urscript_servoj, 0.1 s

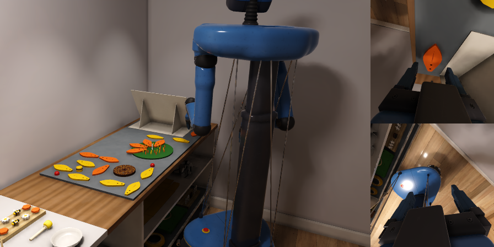R joints 0 -32 128 0 -96 0, 240 -215 768, 0 0 -100, 0 -100 0, 94. L joints -14 -6 112 13 -82 150, 461 66 810, 33 -32 -89, 70 71 1, 70. Torso joints 657. Base. Camera -1365 993 1527, 86 -40 -32, -41 -91 4
servoj([-0.0053, -0.5568, 2.2372, -0.0007, -1.6793, 0.0041]) # right
rq_move(0) # right
servoj([-0.2505, -0.1004, 1.9495, 0.2321, -1.4250, 2.6240]) # left
rq_move(65) # left
set_torso([0.657])
set_base([0.000, 0.000, 0.0000])

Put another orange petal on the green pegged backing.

servoj([-0.2626, -0.0936, 1.9171, 0.2305, -1.3918, 2.6479]) # left
set_base([0.000, 0.000, -0.0002])
